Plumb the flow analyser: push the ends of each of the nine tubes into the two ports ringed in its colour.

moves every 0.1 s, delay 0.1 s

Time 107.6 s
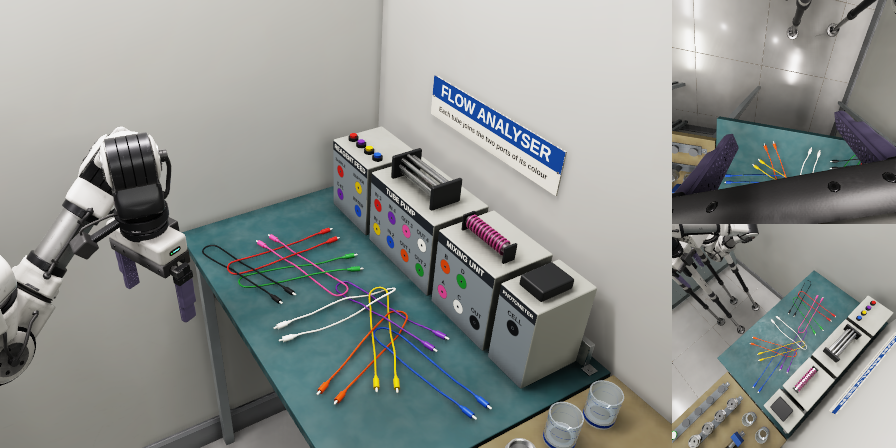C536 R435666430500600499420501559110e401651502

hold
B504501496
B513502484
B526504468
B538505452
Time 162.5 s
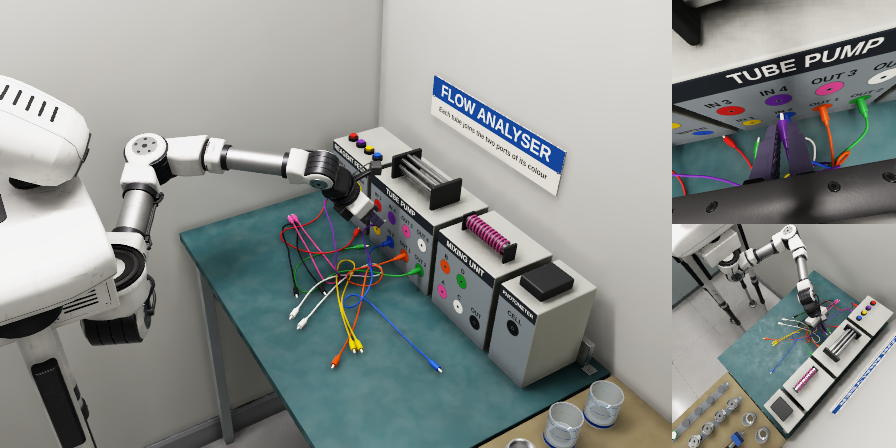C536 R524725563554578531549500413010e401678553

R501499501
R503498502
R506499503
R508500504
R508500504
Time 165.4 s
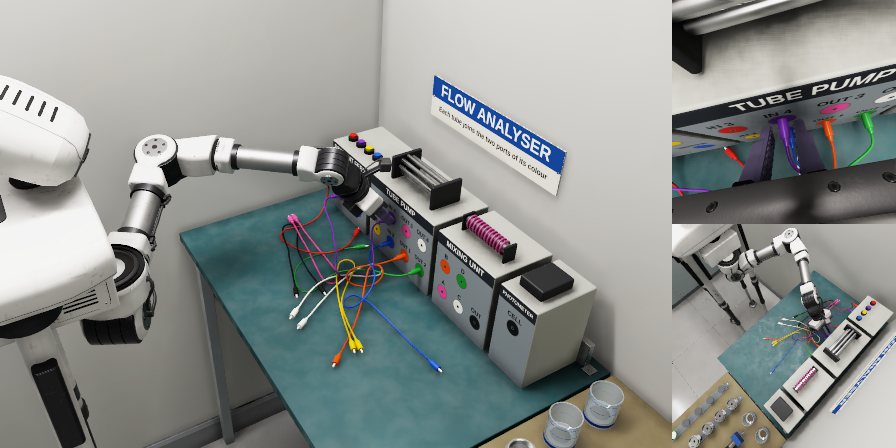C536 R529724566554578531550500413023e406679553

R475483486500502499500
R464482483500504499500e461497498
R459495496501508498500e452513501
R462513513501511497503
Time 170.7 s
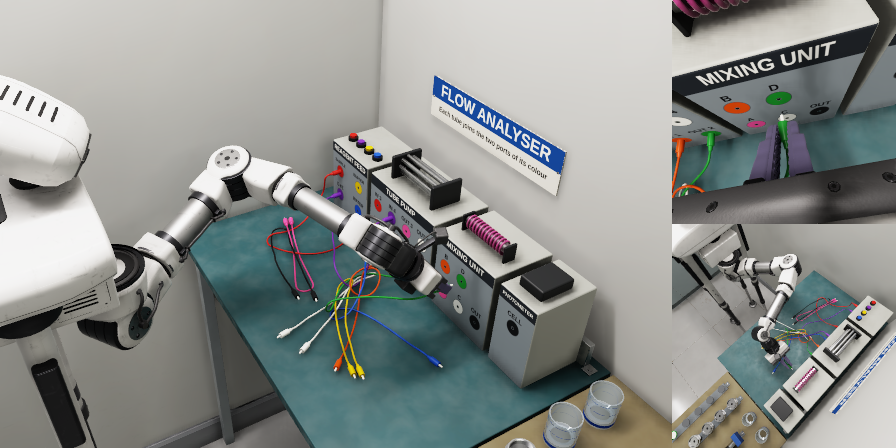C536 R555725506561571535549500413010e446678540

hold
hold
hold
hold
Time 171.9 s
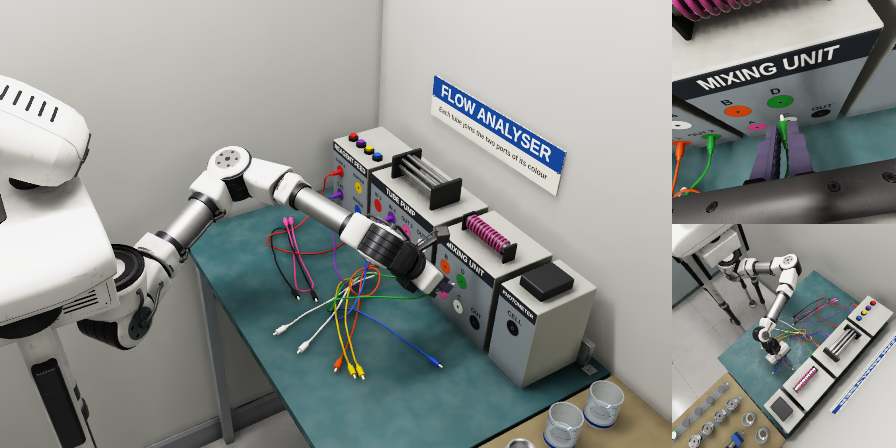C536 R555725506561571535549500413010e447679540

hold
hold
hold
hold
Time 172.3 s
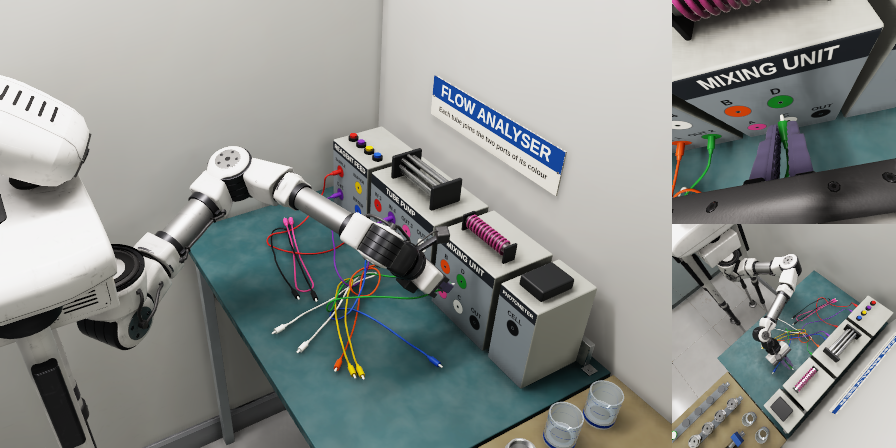C536 R555725506561571535549500413010e447679540

hold
hold
hold
hold
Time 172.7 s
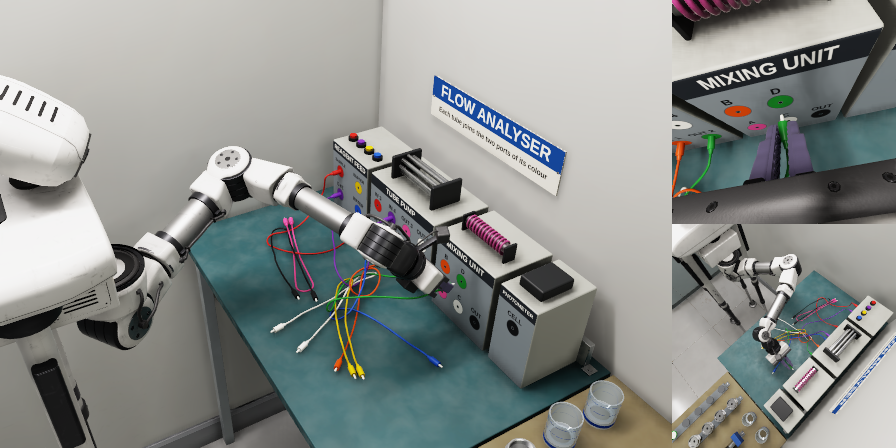C536 R555725506561571535549500413010e447679540

hold
hold
hold
hold
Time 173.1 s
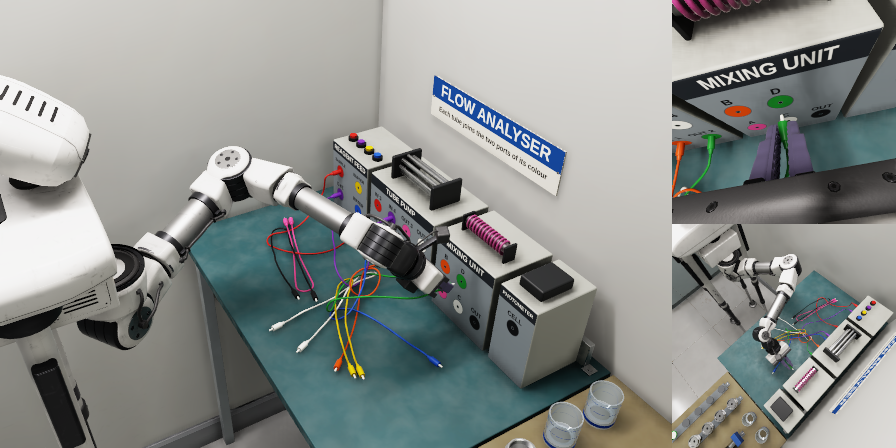C536 R555725506561571535549500413010e447679540

hold
hold
hold
hold
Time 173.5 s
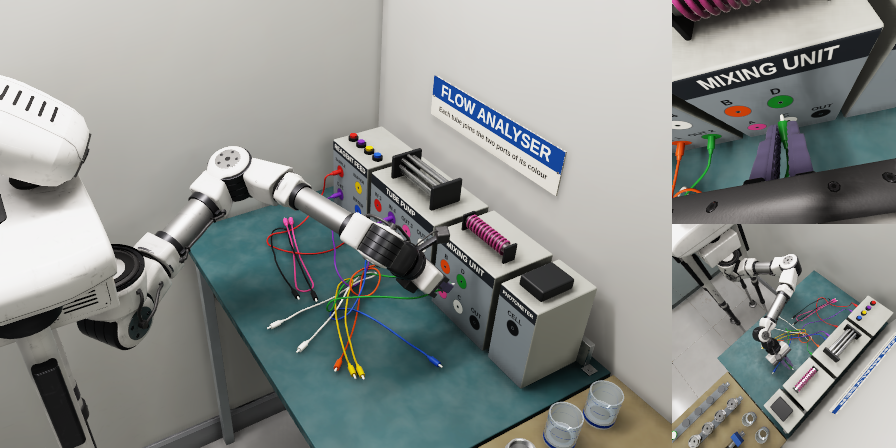C536 R555725506561571535549500413010e447679540

hold
hold
hold
hold
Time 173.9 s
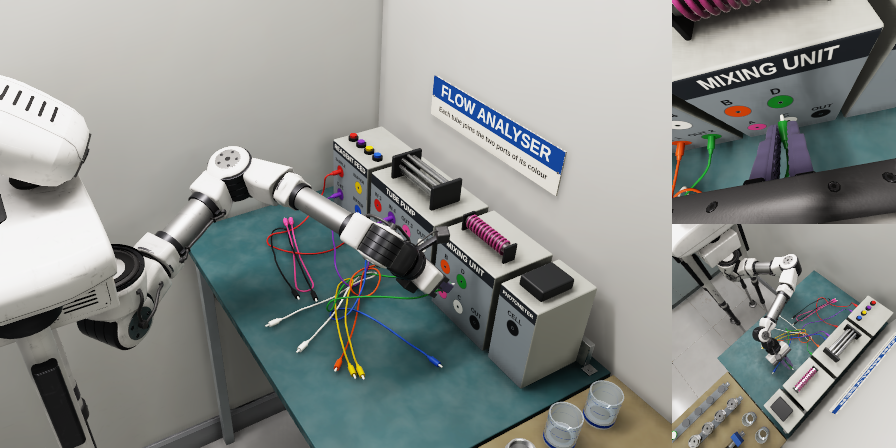C536 R555725506561571535549500413010e447679540

hold
hold
R503501501
R506501502499500501500
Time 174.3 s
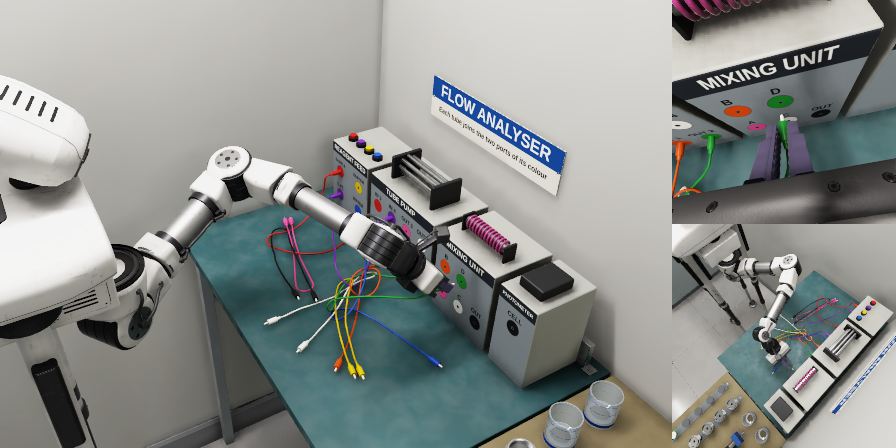C536 R555725506561571535549500413010e447679540

R508501503
R508500504
R507500504
R507500505
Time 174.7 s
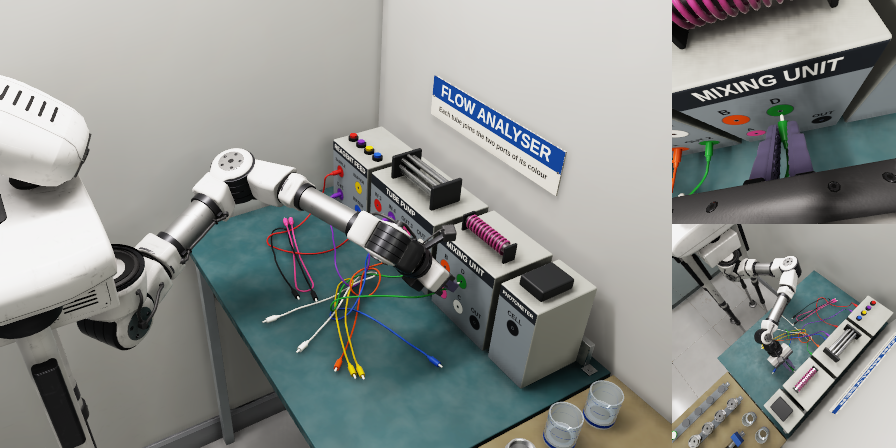C536 R558725508561572534549500413010e448680539

R509500505501500499500
R511500506502500498500
R515500508502501496500
R518500510502501495500
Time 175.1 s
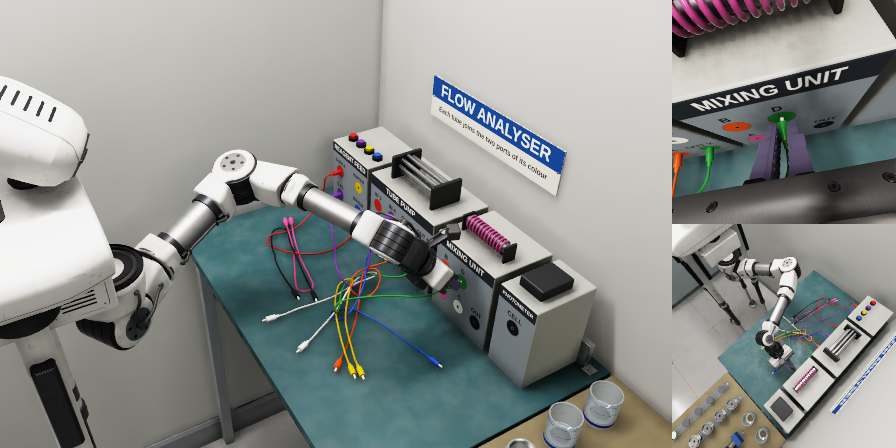C536 R560725509560572535549501413010e450680539

R518500510
R516500509
R510500505
R506500503501500497500
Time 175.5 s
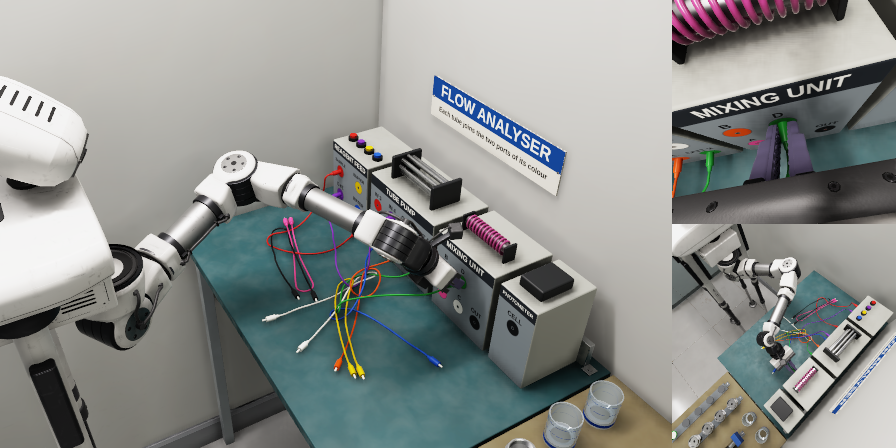C536 R561725510561571535549501413010e450681538

R502500501500500499500
R499500499499501500500
R498500499
hold
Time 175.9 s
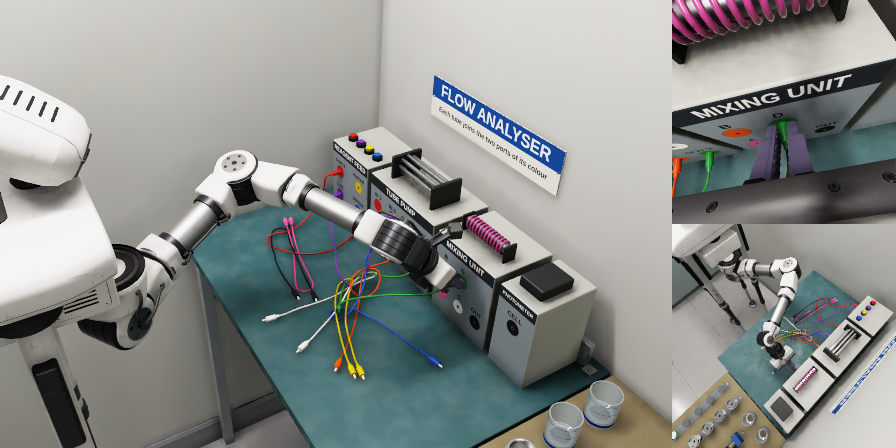C536 R561725510561571534549500413010e450680539

hold
R499500499500500501513
hold
hold
hold
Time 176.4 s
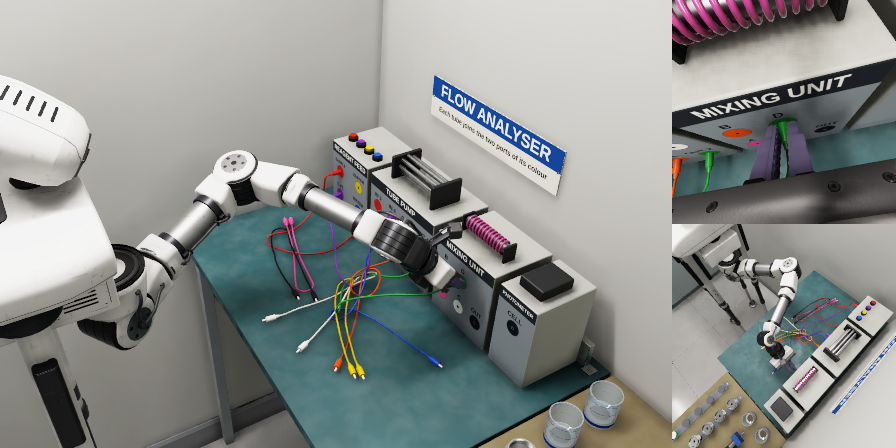C536 R561725510561571534549500413010e449680539

R499500499
hold
hold
hold
R494495497
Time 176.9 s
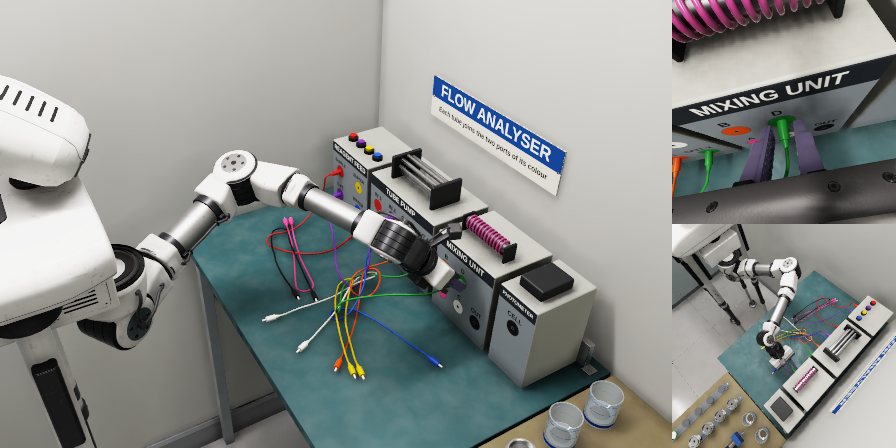C536 R561725509561571534549500413023e449680539

R487489493
R472481486500499499500
R460478484500498500500e482494509
R453483501500498500500e470501517
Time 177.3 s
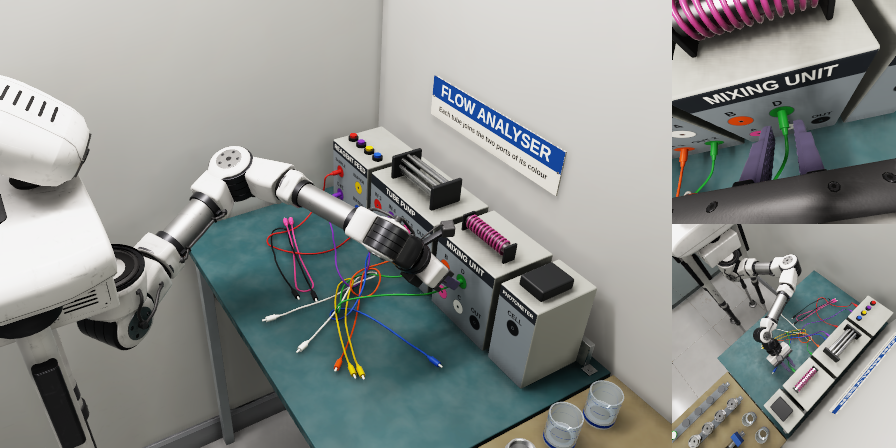C536 R555721506561571534549500413023e446677540

R454491525500497500500e457504523
R459499543
R464503551500498501503
R468505554500498501500
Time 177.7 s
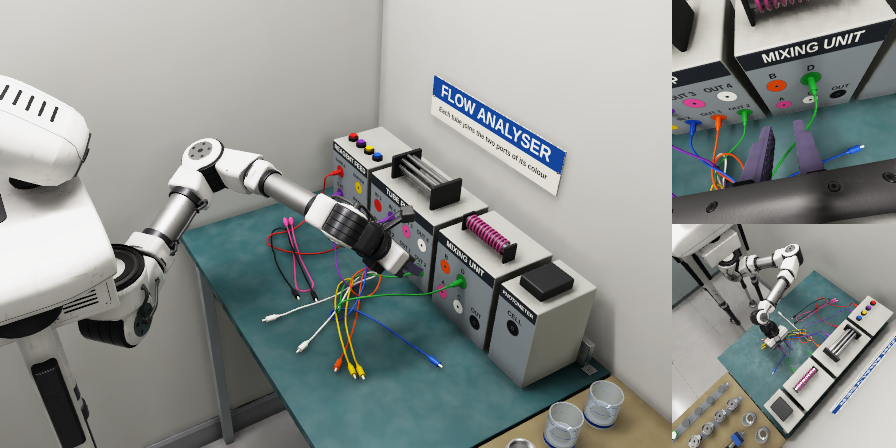C536 R537716513561571537552500414023e430678548

R468505554500498500500
R468505554500498500500
R469505554500498500500
R471507555500498500500
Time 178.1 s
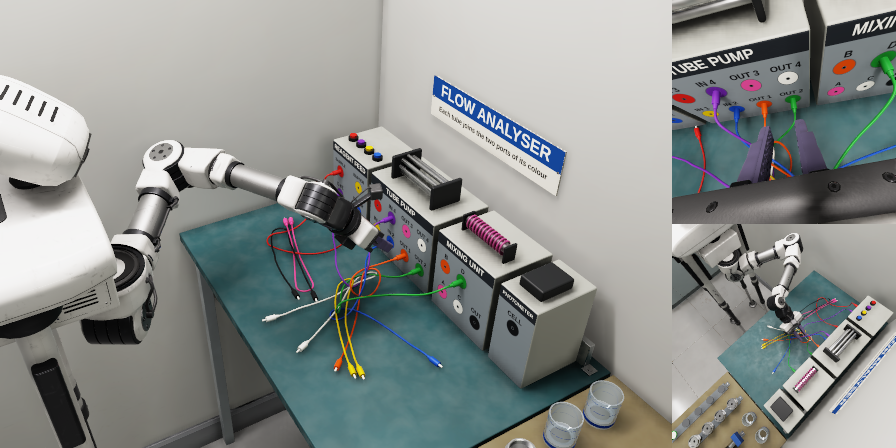C536 R523718535559571538554500416026e408683554

R472510555500498500500
R474513556500498500500
R477515556500498500500
R482519556500498500500
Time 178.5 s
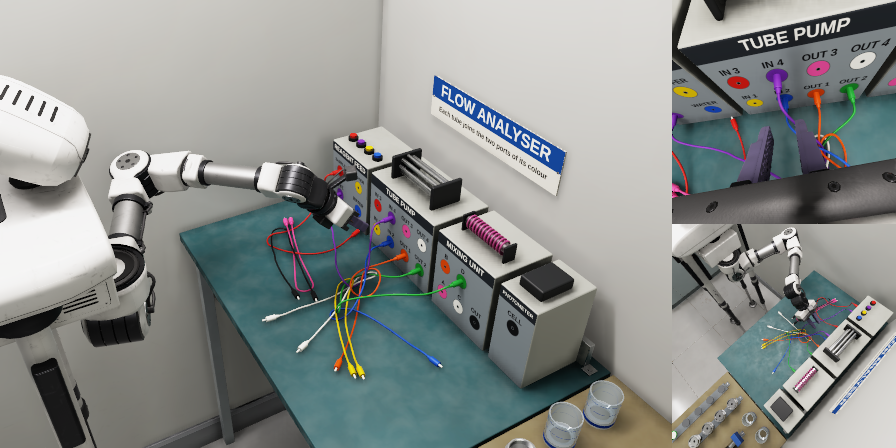C536 R512722558558571540556500417026e389690555

R485523554500498500500e482517499
R488530547500498500500e487516499
R490535538500498500500e490518499
R494536523e494521500
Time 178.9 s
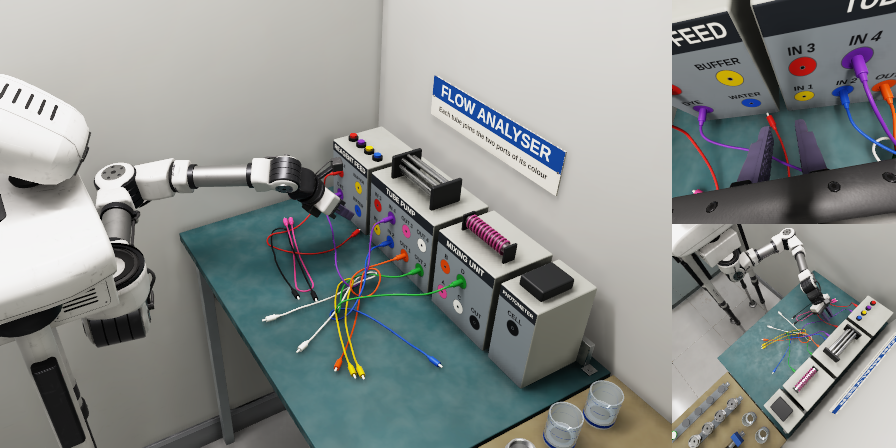C536 R505731580557571541558500419026e381698554

R497529510
R499517502
hold
hold
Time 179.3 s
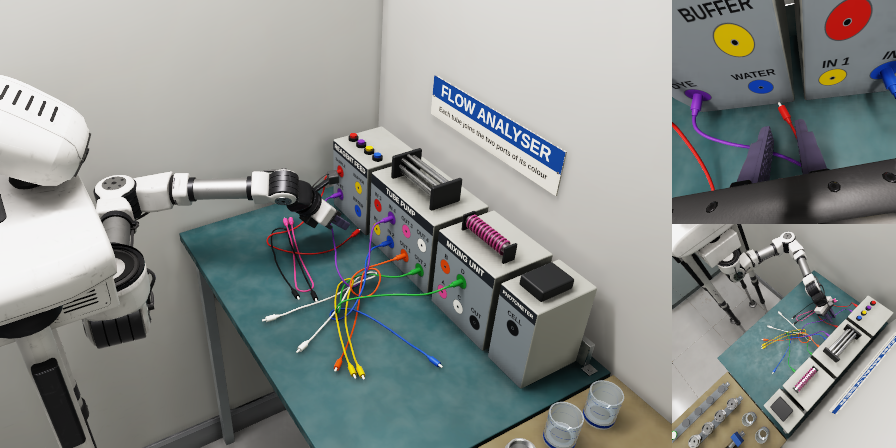C536 R503743587557571541559500419026e379705554

hold
hold
hold
R511508507500492500497
R521517515501486500500
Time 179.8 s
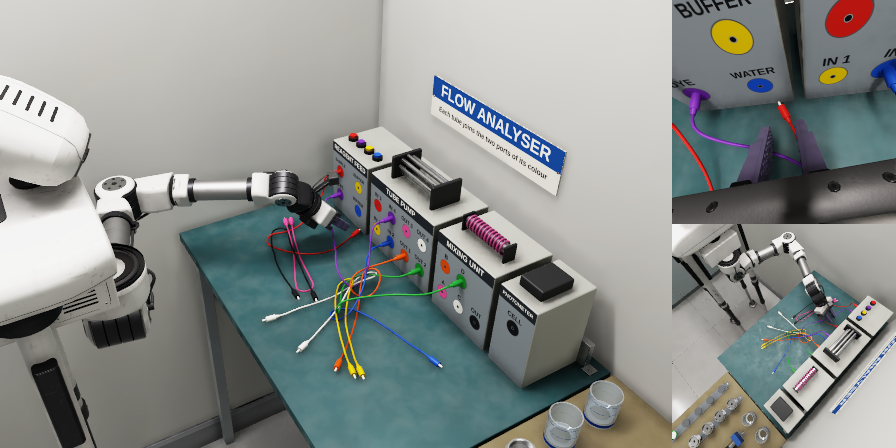C536 R503743587557571542560500420026e379705554

R523522515501485500500
R516521512500489500500
R508516507500494500500
R503513503500498500477
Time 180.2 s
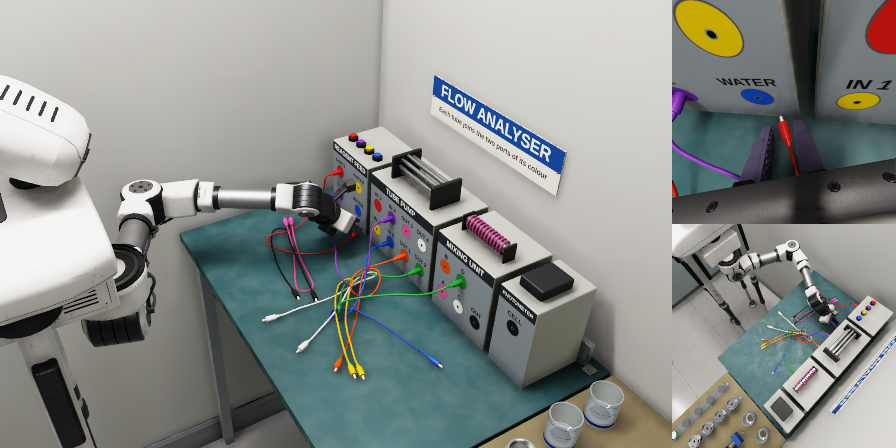C536 R511751593548571552573500432023e392709557

R501507501
hold
hold
R500503500
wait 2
R495493491500505500500
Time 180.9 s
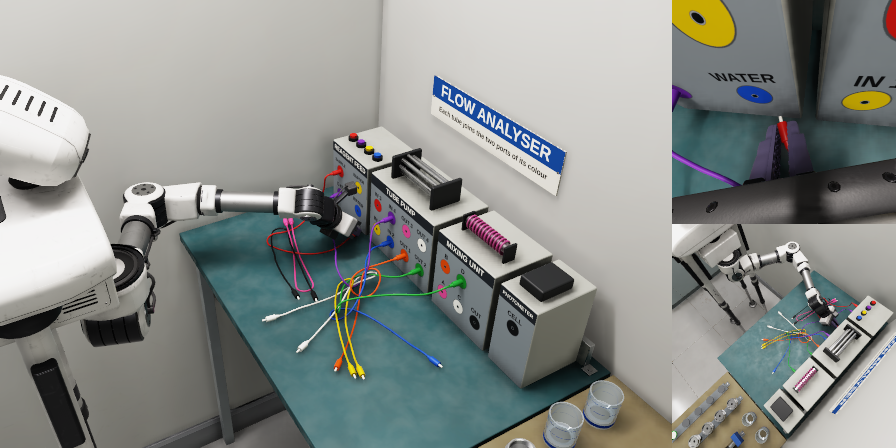C536 R512753593548571552574500433010e393710557

R489481481500510500500
R486464474500513500500
R487454470499513500500
R492451469499513500500
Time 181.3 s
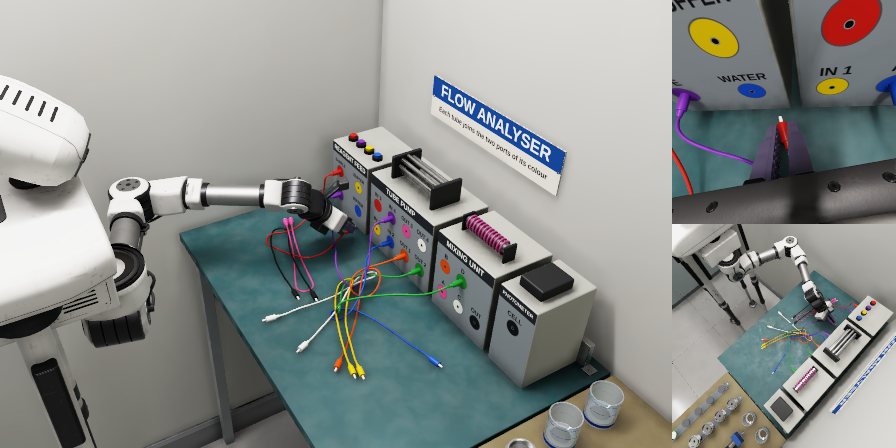C536 R507743585554570546564500423010e386706556

R498453471500513500500
R512464479500511501500
R525476488500507501500
R528489499500504500500
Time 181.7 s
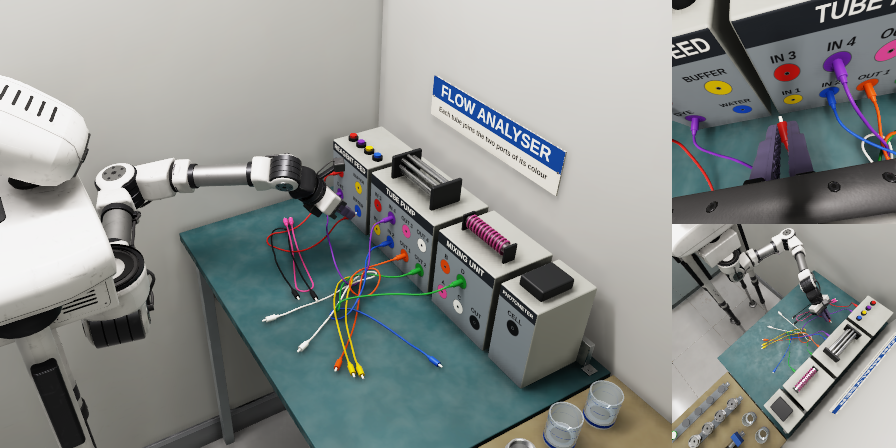C536 R509726575561571536551500414010e382697555

R521496505
R510499506
hold
hold
